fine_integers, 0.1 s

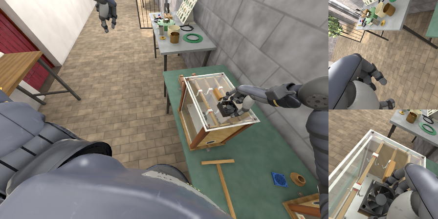R 441 -127 1059, -14 23 -96, 85 52 0, 35, tips 15 12 124, 15 80 125, 6 45 62, -10 43 56, -22 42 51. L 549 440 1223, 0 32 -95, -100 0 0, 16, tips 15 -25 124, 16 -68 126, 6 -43 74, -10 -40 66, -21 -39 59. Base. Head 21 56. Camera 116 25 1418, 52 20 -83, 36 -93 0
44089,-12739,105859,-14181,-25251,-1929,3525,1524,1231,12427,1525,8037,12533,620,4476,6247,-1047,4254,5564,-2198,4184,5089,54898,43981,122342,-20449,20489,3280,1566,1517,-2516,12440,1552,-6829,12593,637,-4334,7372,-978,-4004,6621,-2148,-3876,5948,0,0,0,3650,9845

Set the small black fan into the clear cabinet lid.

44106,-12733,105347,-14192,-25259,-1937,2003,1623,2818,12249,1677,6577,12354,617,4478,6239,-1069,4280,5529,-2131,4110,5106,54891,43981,122345,-20449,20487,3279,1567,1533,-2522,12441,1544,-6804,12587,633,-4338,7341,-983,-4011,6566,-2128,-3873,5952,-6,0,-3,3631,9845
